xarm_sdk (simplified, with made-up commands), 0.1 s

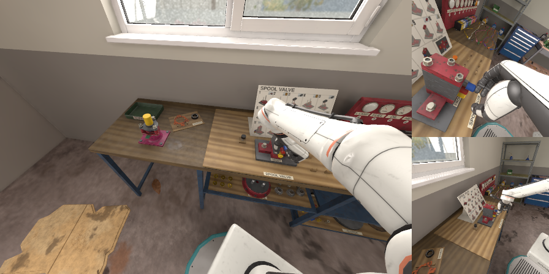R 538 130 165, 16 7 -98, 39 -92 0, 27, tips 21 42 177, 33 90 177, 9 91 178, -14 57 93, -30 55 85. Base. Camera 5 203 687, 56 40 -73, 58 -82 0
arm.set_servo_cartesian([538.0, 130.3, 165.3, -179.9, -10.0, 22.9])
arm.set_gripper_position(170)
arm.move_thumb(21.2, 41.7, 176.8)
arm.move_index(33.3, 89.7, 177.4)
arm.move_middle(8.7, 90.9, 178.3)
arm.move_ring(-13.8, 56.9, 93.4)
arm.move_little(-30.2, 55.5, 84.6)
base.move(0.0, 0.0, 0.0)

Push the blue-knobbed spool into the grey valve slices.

arm.set_servo_cartesian([549.7, 135.4, 164.8, -179.9, -10.3, 23.4])
arm.set_gripper_position(183)
arm.move_thumb(21.0, 41.9, 176.9)
arm.move_index(35.0, 93.5, 178.5)
arm.move_middle(8.7, 90.4, 178.3)
arm.move_ring(-13.8, 57.0, 93.6)
arm.move_little(-29.8, 55.6, 84.2)
base.move(0.2, 0.1, 0.0)
